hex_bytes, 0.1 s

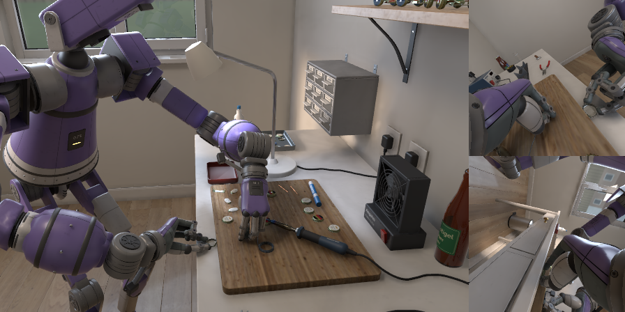R -80 548 738, 89 38 26, -26 -5 96, 6, tips 14 31 125, 15 62 126, 6 44 74, -10 40 66. L 23 526 735, -10 99 -7, -11 6 99, 0, tips 15 -50 115, 26 -47 125, 4 -45 122, -10 -42 60. Camera 1316, 0 40 92, 100 1 0

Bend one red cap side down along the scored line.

7FE8138088787FB82DF6080C8057F4800800800800800800800800800800800800800800800FFF800800800800800800800800800800800800
